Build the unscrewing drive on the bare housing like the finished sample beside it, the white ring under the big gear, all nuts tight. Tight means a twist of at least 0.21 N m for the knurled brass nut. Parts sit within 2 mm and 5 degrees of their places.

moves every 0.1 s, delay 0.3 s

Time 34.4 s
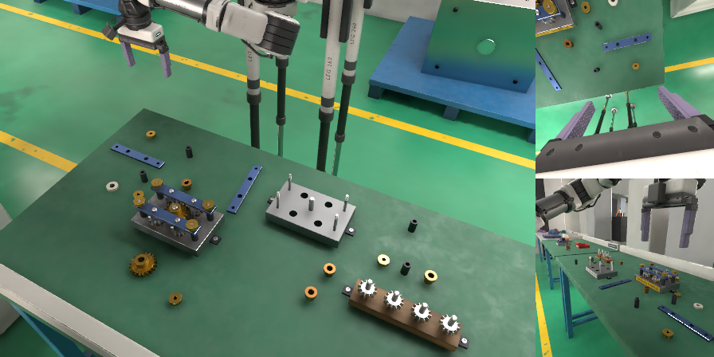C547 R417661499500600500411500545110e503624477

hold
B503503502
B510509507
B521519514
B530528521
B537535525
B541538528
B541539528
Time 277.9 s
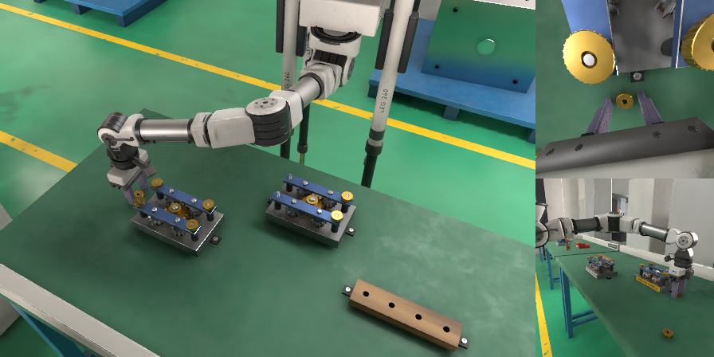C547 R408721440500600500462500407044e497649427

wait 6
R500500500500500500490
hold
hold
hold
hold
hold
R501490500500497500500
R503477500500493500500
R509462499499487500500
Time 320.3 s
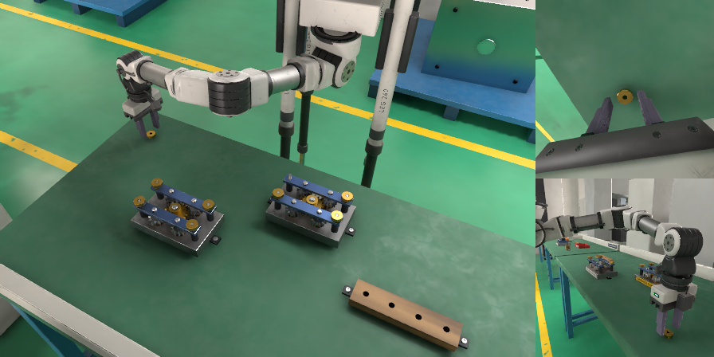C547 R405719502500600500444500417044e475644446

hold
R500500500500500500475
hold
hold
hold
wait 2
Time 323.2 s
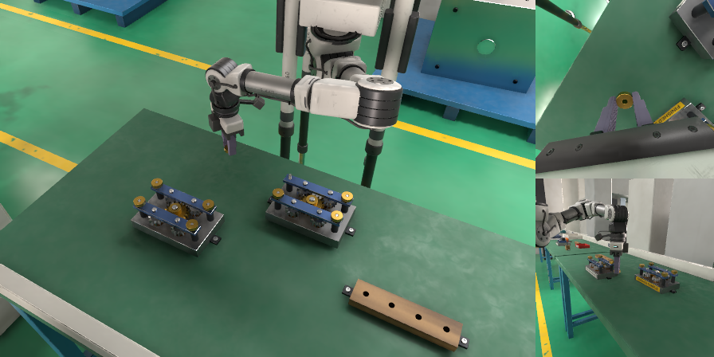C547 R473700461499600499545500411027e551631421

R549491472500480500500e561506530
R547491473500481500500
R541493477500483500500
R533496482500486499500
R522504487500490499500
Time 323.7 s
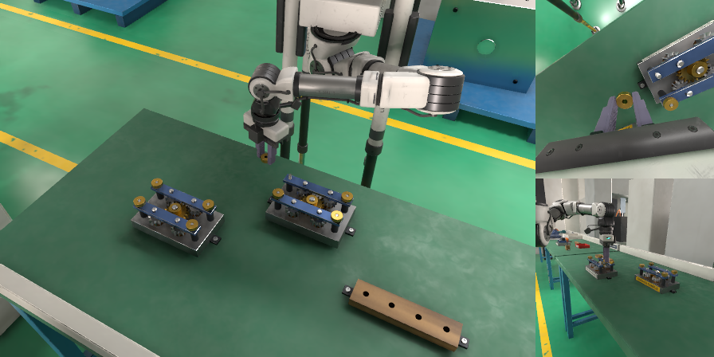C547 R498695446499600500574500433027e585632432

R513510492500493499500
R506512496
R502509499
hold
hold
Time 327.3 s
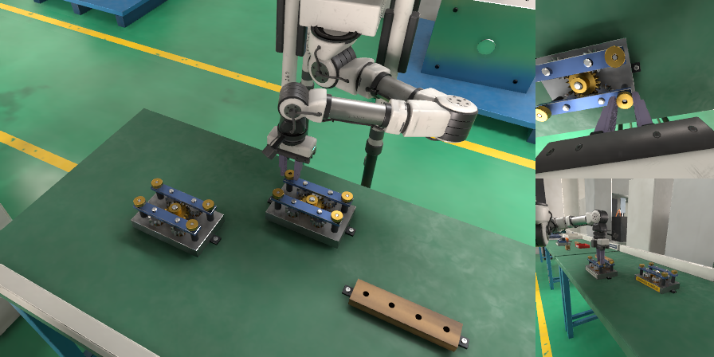C547 R511702438500600500415500553027e601656438

R499500500500535500507
R499500500500515500500
hold
R501500500500499500500
R501501500500492500500
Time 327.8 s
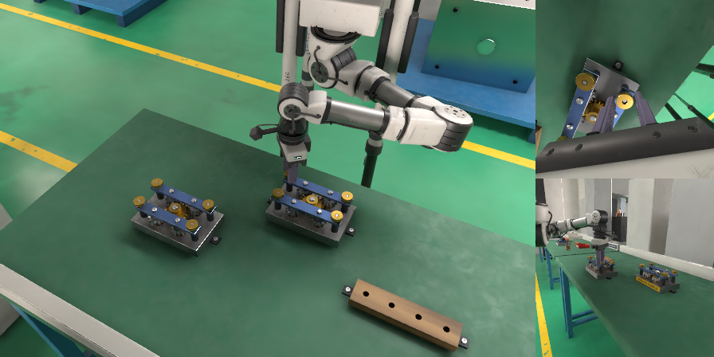C547 R510702439500600500480500598037e600662437

R500501500500482500500
R500501500500467500500
R500500500500453500500
R500500500500446500500
R500500500500444500500
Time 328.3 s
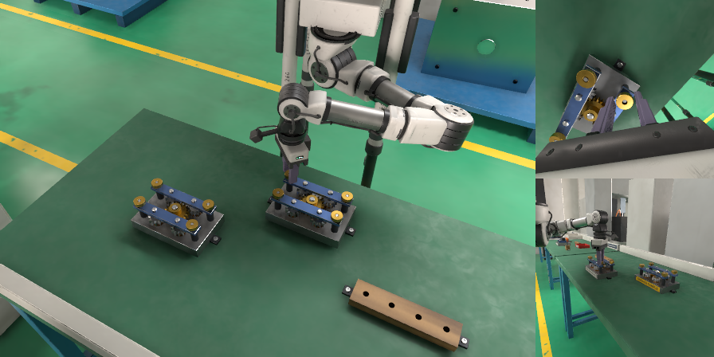C547 R510702439500600500470500595034e600661437

R500500500500444500500
R500500500500444500500
R500500500500445500500
R500500500500445500500
R500499500500444500500
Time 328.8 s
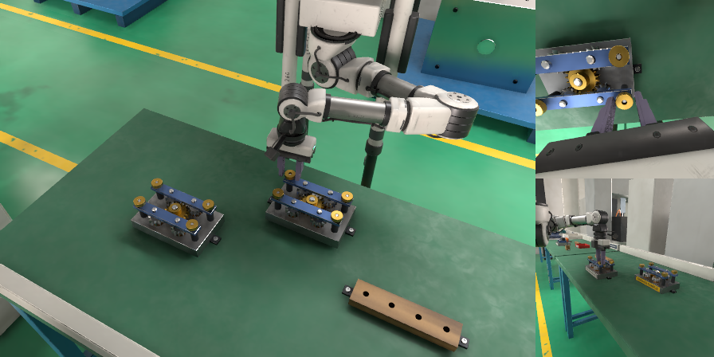C547 R510702439500600500404500527034e601654438

R500500500500444500500
R500500500500444501500
R501500500500444501500
R501500500500444500500
R500500500500444500500
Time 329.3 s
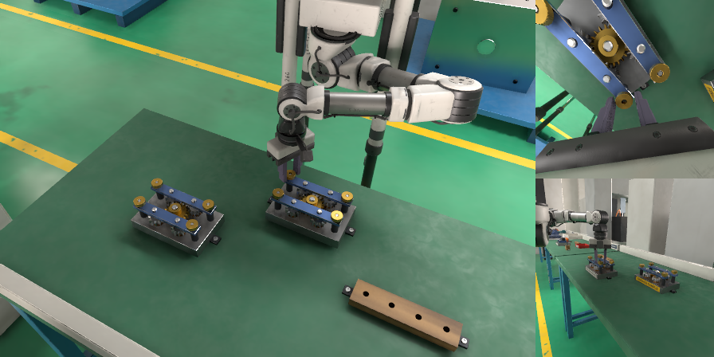C547 R510702439500600500418500443034e601644440

R499500500500444500500
R500500500500445500500e499490503
R500500500500445500500e500497501
R500500500500444500500
R500500500500444500500e501501500
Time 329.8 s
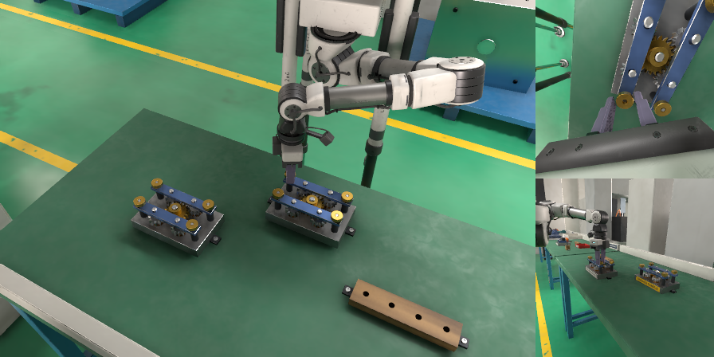C547 R510702439500600500511500401034e601634444

R500499500500444500500e501502500
R500500500500444500500e501506498
R500500499500444500500e500501500
R500500500500445500500
R500500500500444500500e500500500
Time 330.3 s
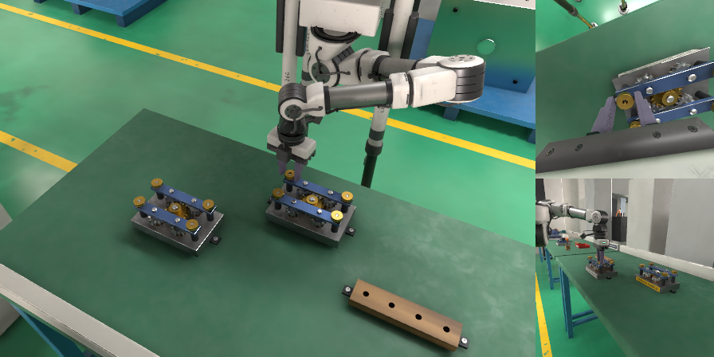C547 R511702439500600500588500453034e601633444

R500500500500444500500e500500500
R500500500500444500500e501505498
R500500500500444500500e500501500
R500500500500448500500
R500500500500466500500
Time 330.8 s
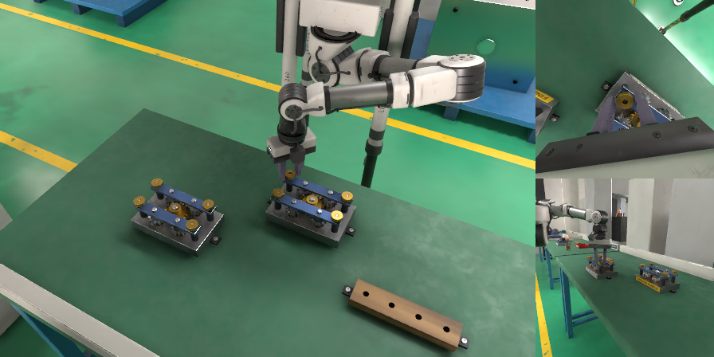C547 R510702438499600500588500547034e601633444

Re498496501
R500500500500498500500
R500500500500500500485
R500500500
hold
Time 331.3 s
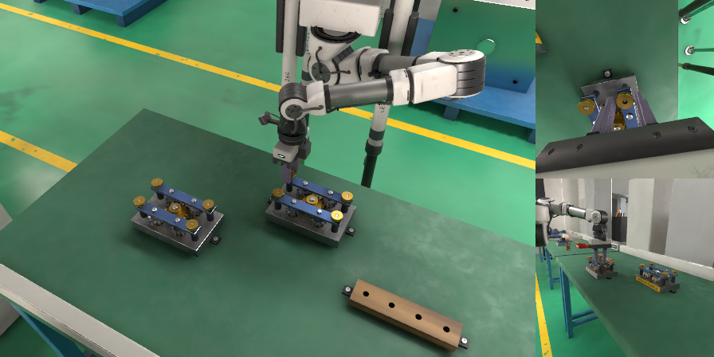C547 R511702439500600500547500588034e601631445

hold
hold
hold
R500500500500522500500
R500500500500545500490
R500500500500557500500
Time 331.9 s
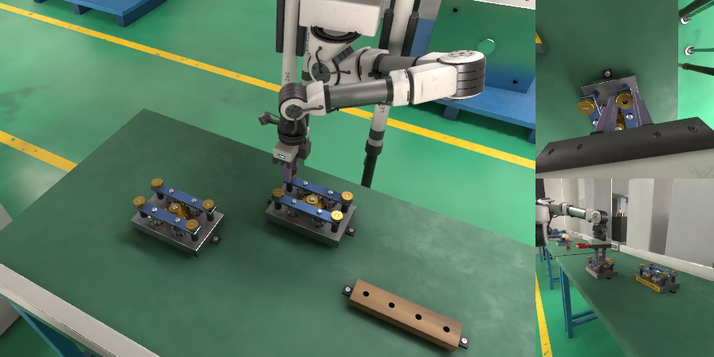C547 R511702439500600500547500588027e601631445

R500500500500557500500e502524492
R500500500500557500500
R500500500500557500500
R500500500500557500500
R500500500500557500500
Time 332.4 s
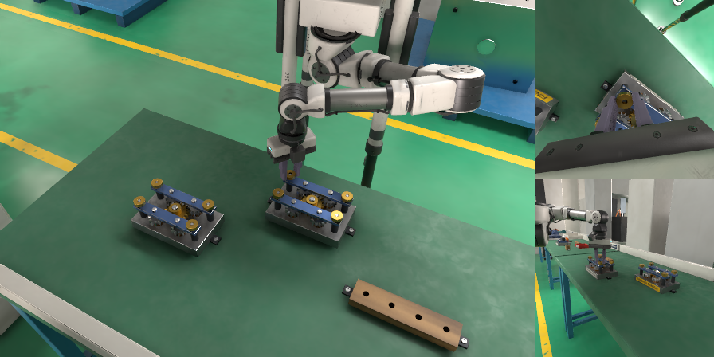C547 R511702439500600500592500538027e601639442

R500500500500557500500e498522494
R500500500500557500500
R500500500500557500500
R500500500500557500500
R500500500500557500500
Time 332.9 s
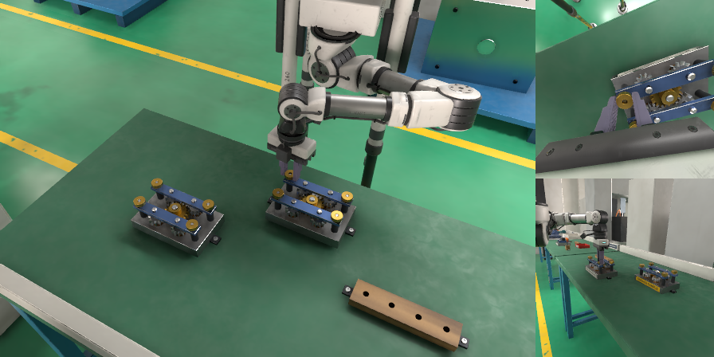C547 R511702439500600500576500436027e601649439

R500500500500557500500e500505499
R500500500500557500500e501496501
R500500500500557500500
R500500500500557500500
R500500500500557500500e500500500
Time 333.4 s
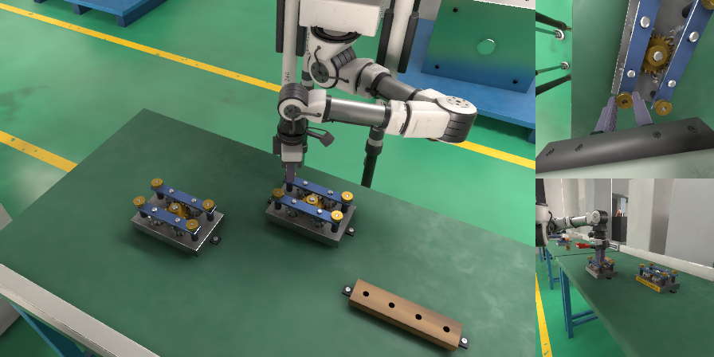C547 R511702439500600500488500401027e601656438

R500500500500557500500e501495501
R500500500500557500500
R500500500500558500500e499500500
R500500500500558500500e500495501
R500500500500557500500
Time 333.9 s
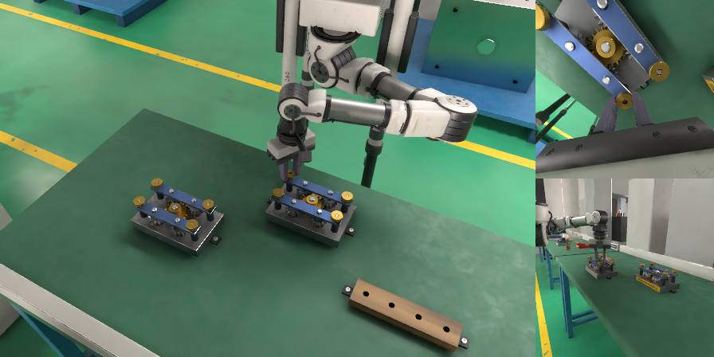C547 R511702439500600500410500456027e601656438

R500500500500557500500e499505499
R500499500500557500500e500494501
R500499500500557500500
R500499500500557500500
R500499500500554500510
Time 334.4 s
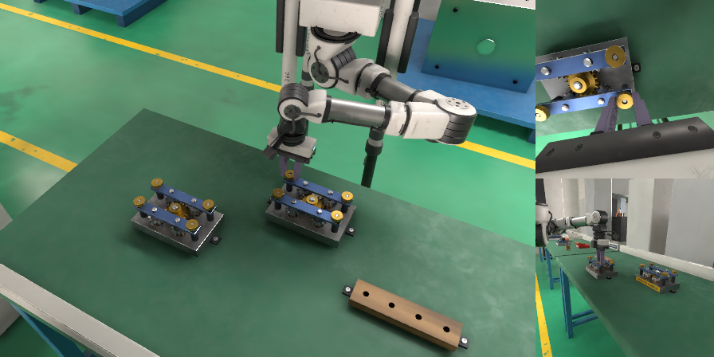C547 R511702439500600500410500543027e601657438

R500499500500535500507
R499499500500514500500
hold
R500499500500500500500
hold
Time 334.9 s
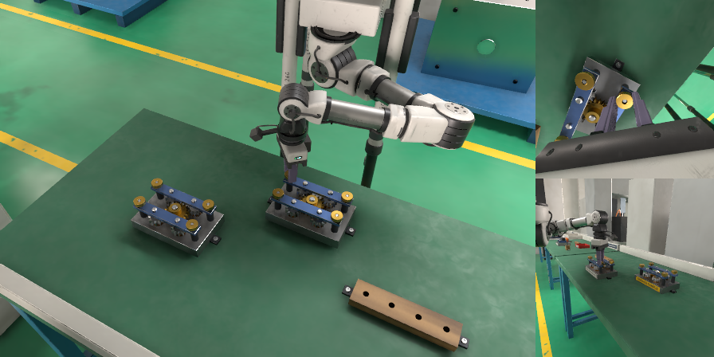C547 R511702439500600500479500598027e600660437

R500501500500499500500
R500501500500492500500
R500501500500483500500
R500500500500467500500
R500500500500453500500
R500500500500446500500
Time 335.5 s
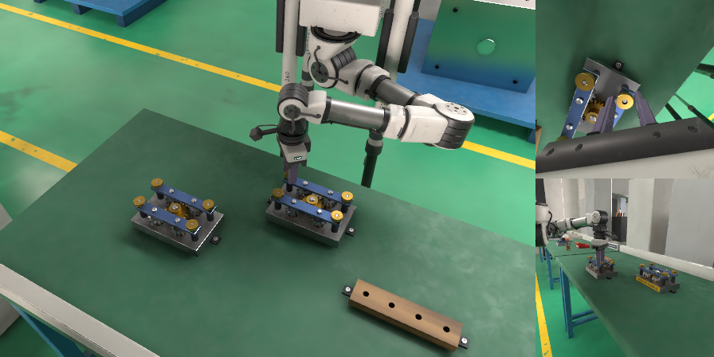C547 R510702438500600500475500597034e600660437

R500500500500444500500
R500500500500444500500
R500500500500444500500
R500500500500444500500
R500500500500444500500
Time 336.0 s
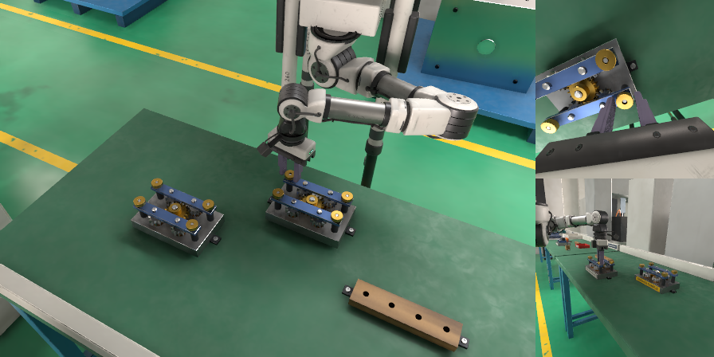C547 R511702438500600500415500552034e601653438

R500500500500444500500
R500500500500444501500
R500500500500444501500
R500500500500445500500
R500500500500445500500
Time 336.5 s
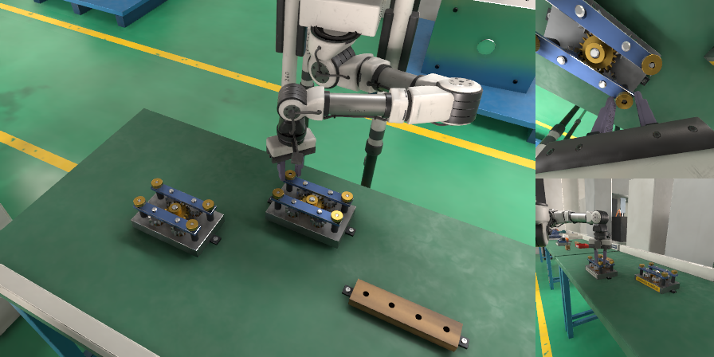C547 R510703439500600500405500467034e601644440

R500500500500444500500
R500500500500444500500e499488504
R500500500500444500500e501495502
R500500500500444500500e500498501
R500500500500444500500e500503499
